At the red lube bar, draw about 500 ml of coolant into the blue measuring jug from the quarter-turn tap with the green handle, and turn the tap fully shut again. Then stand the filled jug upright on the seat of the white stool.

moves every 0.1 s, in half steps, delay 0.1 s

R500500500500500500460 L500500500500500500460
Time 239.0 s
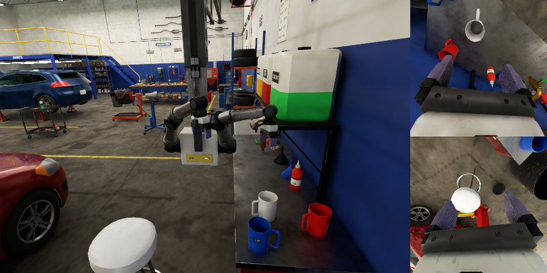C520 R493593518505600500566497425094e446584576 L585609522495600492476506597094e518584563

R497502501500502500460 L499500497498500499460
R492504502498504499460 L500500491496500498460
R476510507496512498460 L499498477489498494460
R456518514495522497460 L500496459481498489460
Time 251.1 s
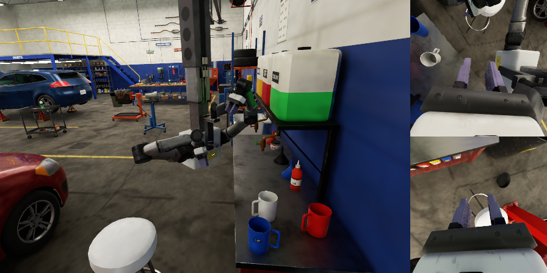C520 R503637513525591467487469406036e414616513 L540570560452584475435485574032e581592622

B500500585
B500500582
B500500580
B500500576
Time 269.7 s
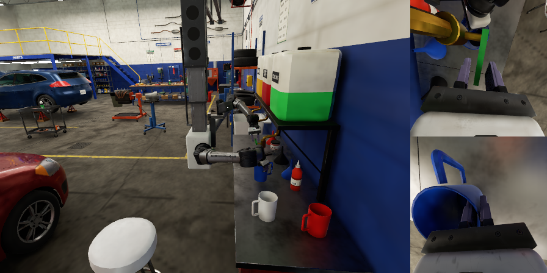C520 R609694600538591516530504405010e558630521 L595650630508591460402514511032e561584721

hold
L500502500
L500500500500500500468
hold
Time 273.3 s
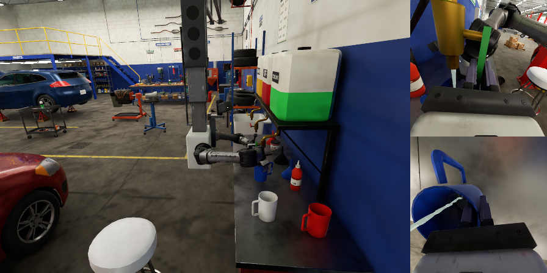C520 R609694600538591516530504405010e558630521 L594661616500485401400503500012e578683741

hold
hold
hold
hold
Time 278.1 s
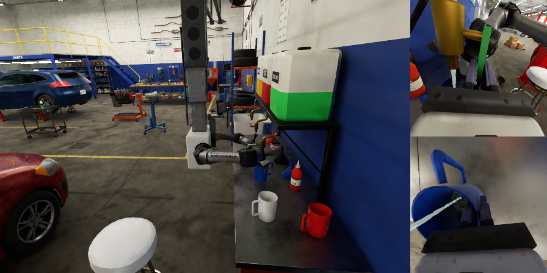C520 R609694600538591516530504405011e559630521 L594661616500486401400503500012e579683741

hold
hold
hold
hold
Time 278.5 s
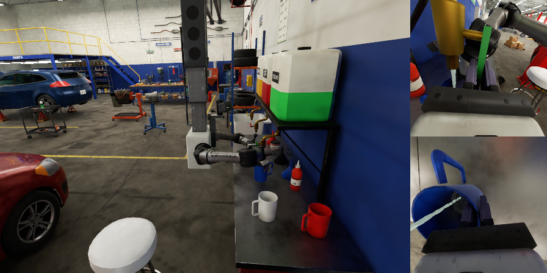C520 R609694600538591516530504405011e559630521 L594661616500486401400503500012e579683741

hold
hold
hold
hold
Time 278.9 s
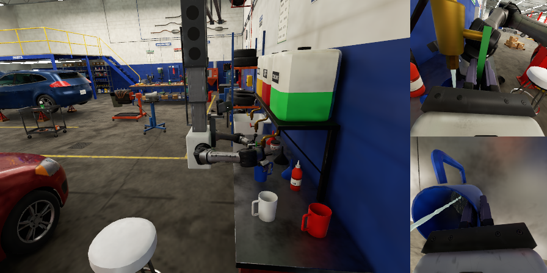C520 R609694600538591516530504405011e559630521 L594661616500486401400503500012e579683741

hold
hold
hold
hold
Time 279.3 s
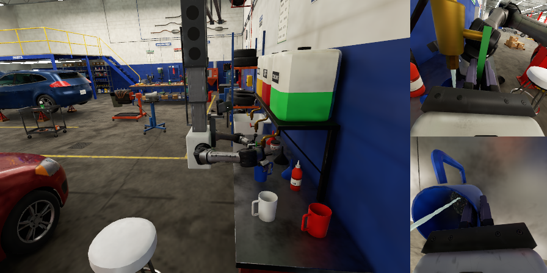C520 R609694600538591516530504405011e559630521 L594661616500486401400503500012e579683741

hold
hold
hold
hold
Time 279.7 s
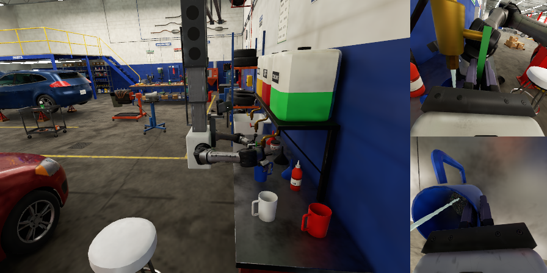C520 R609694600538591516530504405011e559630521 L594661616500486401400503500012e579683741

hold
hold
hold
hold
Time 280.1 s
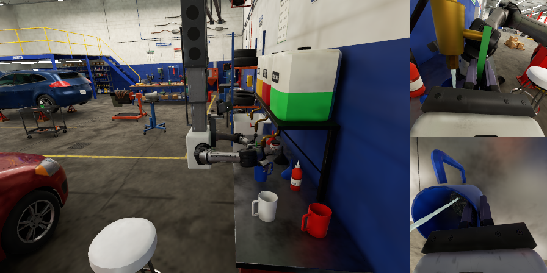C520 R609694600538591516530504405011e559630521 L594661616500486401400503500012e579682741

hold
hold
hold
hold
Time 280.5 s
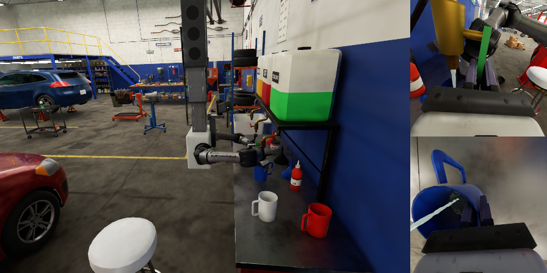C520 R609694600538591516530504405011e559630521 L594661616500486401400503500012e579683741

hold
hold
hold
hold
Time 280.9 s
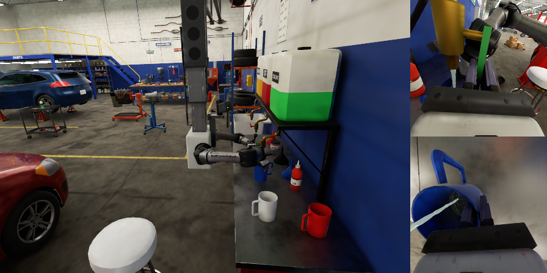C520 R609694600538591516530504405011e559630521 L594661616500486401400503500012e579683741

hold
hold
hold
hold
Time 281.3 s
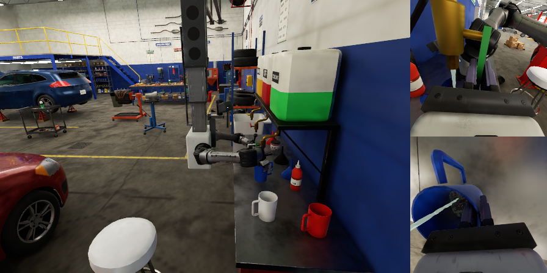C520 R609694600538591516530504405011e559630521 L594661616500486401400503500012e579683741

hold
hold
hold
hold
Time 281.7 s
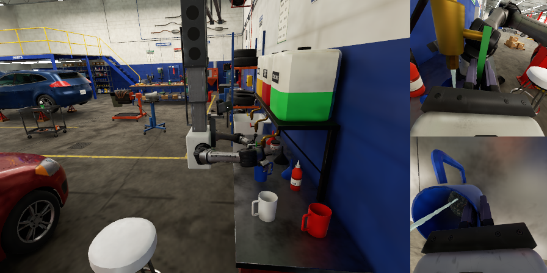C520 R609694600538591516530504405011e559630521 L594661616500486401400503500012e579683741

hold
hold
hold
hold
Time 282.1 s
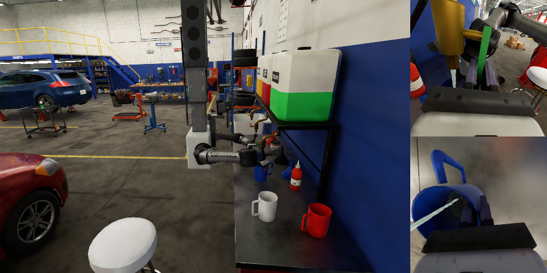C520 R609694600538591516530504405011e559630521 L594661616500486401400503500012e579683741

hold
hold
hold
hold
